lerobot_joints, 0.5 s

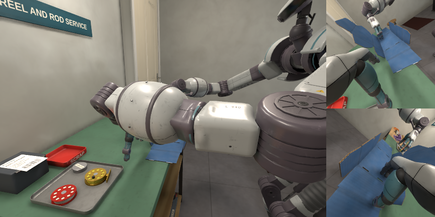R joints 76 46 -53 103 85 -66 -49, 696 -126 843, 16 1 -99, 3 100 2, 89, tips 19 2 153, 29 111 154, 6 111 154. L joints 92 51 -63 79 109 -76 -68, 774 297 889, 1 -4 -100, -4 100 -4, 119, tips 21 21 147, 29 -132 153, 6 -137 150. Torso joints 425. Base. Camera 518 856 1211, 23 -94 -27, -97 -23 -1
{"right_j1.pos": 76.5, "right_j2.pos": 46.0, "right_j3.pos": -53.5, "right_j4.pos": 102.7, "right_j5.pos": 84.8, "right_j6.pos": -66.2, "right_j7.pos": -48.7, "right_grip.pos": 75, "right_thumb_x.pos": 19.3, "right_thumb_y.pos": 1.7, "right_thumb_z.pos": 152.7, "right_index_x.pos": 28.8, "right_index_y.pos": 111.5, "right_index_z.pos": 154.2, "right_middle_x.pos": 5.7, "right_middle_y.pos": 111.5, "right_middle_z.pos": 154.0, "left_j1.pos": 92.0, "left_j2.pos": 51.2, "left_j3.pos": -63.0, "left_j4.pos": 78.6, "left_j5.pos": 108.9, "left_j6.pos": -76.1, "left_j7.pos": -68.3, "left_grip.pos": 100, "left_thumb_x.pos": 21.2, "left_thumb_y.pos": 21.1, "left_thumb_z.pos": 147.4, "left_index_x.pos": 29.4, "left_index_y.pos": -132.2, "left_index_z.pos": 152.5, "left_middle_x.pos": 5.6, "left_middle_y.pos": -137.4, "left_middle_z.pos": 150.4, "t1.pos": 424.5, "forward.pos": 0.0, "left.pos": 0.0, "turn_left.pos": 0.0}

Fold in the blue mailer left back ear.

{"right_j1.pos": 75.2, "right_j2.pos": 45.6, "right_j3.pos": -53.7, "right_j4.pos": 101.1, "right_j5.pos": 85.1, "right_j6.pos": -65.0, "right_j7.pos": -50.8, "right_grip.pos": 73, "right_thumb_x.pos": 21.3, "right_thumb_y.pos": 4.5, "right_thumb_z.pos": 153.1, "right_index_x.pos": 29.8, "right_index_y.pos": 111.5, "right_index_z.pos": 154.8, "right_middle_x.pos": 5.7, "right_middle_y.pos": 111.7, "right_middle_z.pos": 154.0, "left_j1.pos": 93.2, "left_j2.pos": 41.7, "left_j3.pos": -64.8, "left_j4.pos": 69.9, "left_j5.pos": 104.8, "left_j6.pos": -77.3, "left_j7.pos": -71.7, "left_grip.pos": 100, "left_thumb_x.pos": 21.3, "left_thumb_y.pos": 21.3, "left_thumb_z.pos": 147.3, "left_index_x.pos": 29.6, "left_index_y.pos": -137.3, "left_index_z.pos": 149.8, "left_middle_x.pos": 5.6, "left_middle_y.pos": -137.7, "left_middle_z.pos": 150.4, "t1.pos": 423.3, "forward.pos": 0.0, "left.pos": -0.1, "turn_left.pos": 0.0}
